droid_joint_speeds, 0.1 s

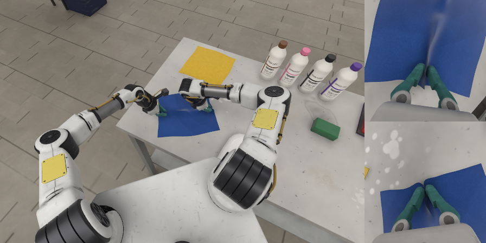R joints 57 96 68 100 63 -96 149, 441 -293 16, -9 -51 -85, -99 17 0, 3. L joints 24 106 80 79 100 -56 -53, 482 -85 16, -9 -51 -86, -98 18 0, 2. Torso joints 768. Camera 4 -21 773, 47 -15 -87, -31 -95 0

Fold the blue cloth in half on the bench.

[0.00, 0.00, 0.00, 0.00, 0.00, 0.00, 0.00, 0.99, 0.00, 0.00, 0.00, 0.00, 0.00, 0.00, 0.00, 0.98, 0.000]
